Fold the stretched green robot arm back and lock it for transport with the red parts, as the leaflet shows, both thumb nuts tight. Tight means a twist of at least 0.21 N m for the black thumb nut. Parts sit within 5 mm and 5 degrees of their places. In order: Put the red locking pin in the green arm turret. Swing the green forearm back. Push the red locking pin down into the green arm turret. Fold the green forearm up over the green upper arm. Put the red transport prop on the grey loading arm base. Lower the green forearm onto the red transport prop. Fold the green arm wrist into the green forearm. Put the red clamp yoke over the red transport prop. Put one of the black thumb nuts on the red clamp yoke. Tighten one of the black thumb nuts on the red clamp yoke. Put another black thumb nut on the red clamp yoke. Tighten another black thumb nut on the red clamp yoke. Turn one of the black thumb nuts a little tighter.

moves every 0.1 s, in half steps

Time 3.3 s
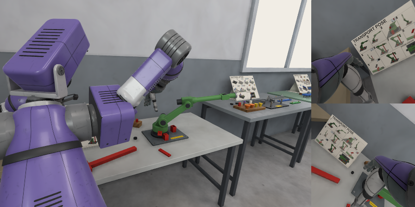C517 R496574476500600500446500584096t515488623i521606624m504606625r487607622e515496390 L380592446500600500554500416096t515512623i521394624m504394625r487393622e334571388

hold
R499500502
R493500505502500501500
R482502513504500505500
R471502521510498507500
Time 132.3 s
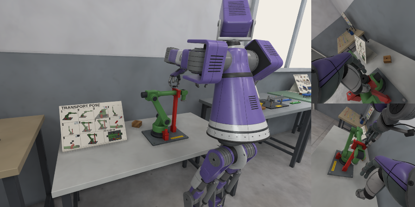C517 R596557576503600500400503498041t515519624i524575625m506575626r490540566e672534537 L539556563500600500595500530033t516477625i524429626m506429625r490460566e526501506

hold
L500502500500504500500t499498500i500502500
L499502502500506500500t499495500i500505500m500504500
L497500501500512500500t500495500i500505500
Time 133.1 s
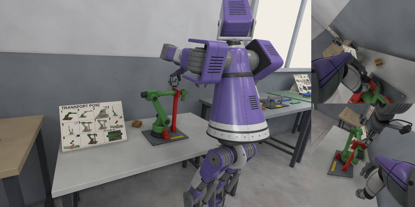C517 R596557576503600500400503498041t515519624i524575625m506575626r490540566e672533536 L538557563500600500600500500024t515474624i524436626m506435625r490460566e520497504

L499502497498596499500t500487497i499504498m500502498r500500498
L499500497498604499500t501480495i499506498m500504498r500500497
L498498499500610500500i499508498m500506498
L498498499501614498500i499509497r500500497
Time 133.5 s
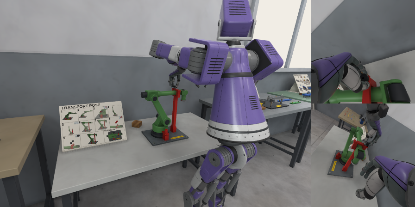C517 R596557576503600500400503498041t515519624i524575625m506575626r490540566e672534536 L539557563499600499566500425020t516470624i524436626m506434625r490460563e504493495

L498498499501614498500i498510497m500507497r500500497
L498500499501612498500t500485495e433506438
L498500499501608498500r500500497
R500500500 L497498501501600498500
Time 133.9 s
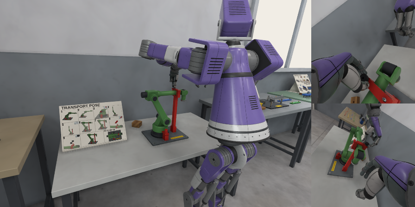C517 R596557576503600500400503498041t515519624i524575625m506575626r490540566e672534536 L538557563499600500492500400020t516470624i523436625m506434625r490460559e490494483

L497498501501590498500
L496498503501582498500i499510497r500499498
L498498504500580500500
L498498504500580500500e509564516
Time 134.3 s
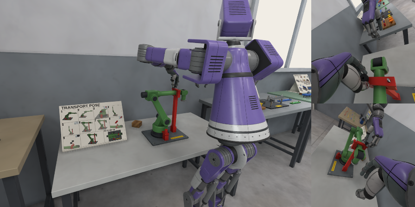C517 R596557576503600500400503498041t515519624i524575625m506575626r490540566e671534536 L538557563498600500438499422020t516470624i524436625m506435625r490459557e487500480

L498498504499584497500t499484495r500499499e524580528
L498500504499590497500
L502498501499578497500
L503498499498546499500
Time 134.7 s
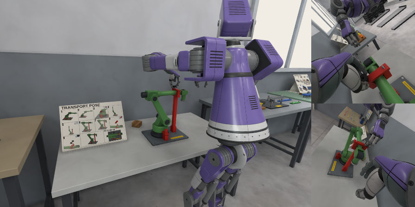C517 R596557576503600500400503498041t515519624i524575625m506575626r490540566e671534536 L538557563500600501405500468020t515470624i524436625m506435625r490458556e493512487

hold
L500498500t501486496i498509497m500506498r500499499
Lt500490497i499507498m500505499
hold
L500498500500498500500t500495499i499504499m500503499
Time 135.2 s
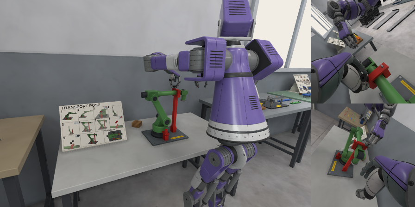C517 R596557576503600500400503498041t515519624i524575625m506575626r490540566e671534536 L538557563500600500405500470020t515471624i524436625m506434625r490457555e495512488

L500496500500496500500t500499500i499500500m500500499r500501501
L498496499500490500500t500501500i500499500m500499500
L500498500500482500500i500498500m500498500
L500500500500462500500t500501500i500498500m500498500
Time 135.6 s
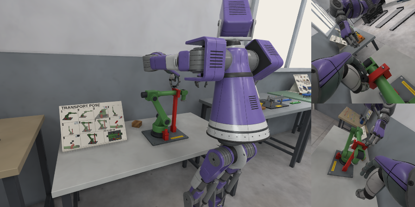C517 R596557576503600500400503498041t515519624i524575625m506575626r490540566e671534536 L538557563500600500407500463024t515473624i524435626m506433625r490458556e494512487

L500500500500438500500t500502500i500497500m500497500
L499500497500422500500t500505500i500494500m500496500r500501503
L501500498500414500500i500496500m500498500r500501505
L501500498501414498500t500502500r500502506
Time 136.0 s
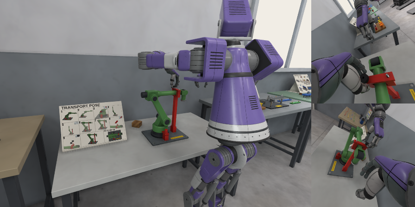C517 R596557576503600500400503498041t515519624i524575625m506575626r490540566e671534536 L538557563499600500437499423033t515477624i524429626m506429625r490459559e487508480

L503500499501410498500r500501506
L503500499501408498500
L502498501500402500500r500500503
L501500503500392500500
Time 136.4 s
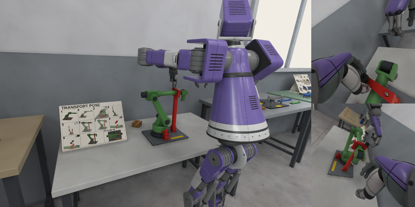C517 R596557576503600500400503498041t515519624i524575625m506575626r490540566e671534536 L538557563500600500497500400033t515477624i524429626m506429625r490460565e488504481

L501500503500386500500
L501500503500384500500e567496565
L499500502499382502500
L500500500499382502500
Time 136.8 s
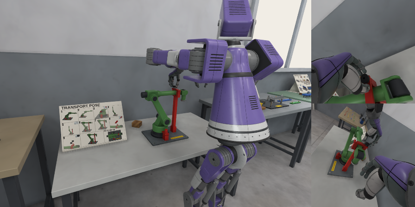C517 R596557576503600500400503498041t515519624i524575625m506575626r490540566e671533536 L538556563501600501571500429033t515477624i524429626m506429625r490460566e500503493

L503502499497386501500e593488560
L503502499497392501500e596456553
L501498498496398503500e595452543
L501496498499408502500
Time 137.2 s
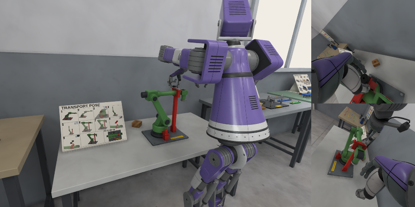C517 R596557576503600500400503498041t515519624i524575625m506575626r490540566e671534536 L538557563500600500600500498033t515477624i524429626m506429625r490460566e519498504

L502498501500430500500
L500502500498462499500
hold
hold
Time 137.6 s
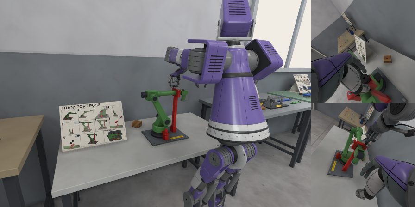C517 R596557576503600500400503498041t515519624i524575625m506575626r490540566e671534536 L538557563501600500595500531033t515477624i524429626m506429625r490460566e526500506

L501500498
hold
hold
L500500500500502500500t500495500i500506500m500504500
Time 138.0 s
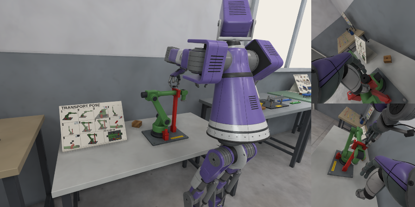C517 R596557576503600500400503498041t515519624i524575625m506575626r490540566e671534536 L538557563500600500595500530033t515477624i524429626m506429625r490460566e526500506

L500500500500506500500
L500498500500514500500t500495500i500506500m500504500
L500498500500522500500t500495500i500505500m500505500
L500500500502542501500t501500500i500501500
